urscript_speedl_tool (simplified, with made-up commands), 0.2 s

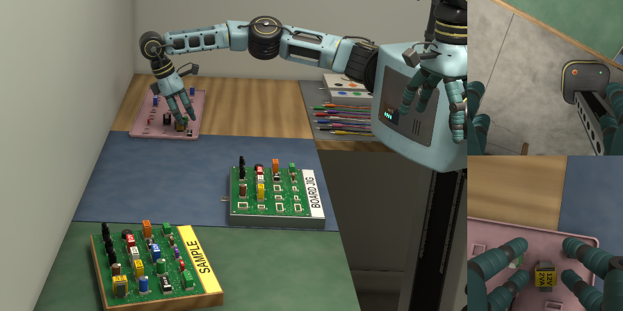R -103 705 1857, 42 91 6, 15 -1 -99, 32, tips 19 -24 131, 19 24 131, -19 24 131, -19 -24 131. L 355 400 1084, 0 100 0, -44 0 90, 112, tips 19 66 131, 19 -66 131, -19 -66 131, -19 66 131. Base. Camera 755, 2 40 91, 100 -5 0

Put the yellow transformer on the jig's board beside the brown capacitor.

right: speedl(in_tool([-0.012, 0.002, 0.020, 0.00, 0.01, 0.00]), a=5)
right: rq_move(183)
right: set_thumb([0.000, 0.000, 0.000])
right: set_index([0.000, 0.000, 0.000])
right: set_middle([0.000, 0.000, 0.000])
right: set_ring([0.000, 0.000, 0.000])
left: speedl(in_tool([0.000, 0.000, 0.000, 0.00, 0.00, 0.00]), a=5)
left: rq_move(0)
left: set_thumb([0.000, 0.000, 0.000])
left: set_index([0.000, 0.000, 0.000])
left: set_middle([0.000, 0.000, 0.000])
left: set_ring([0.000, 0.000, 0.000])
set_base([0.000, 0.000, 0.00])
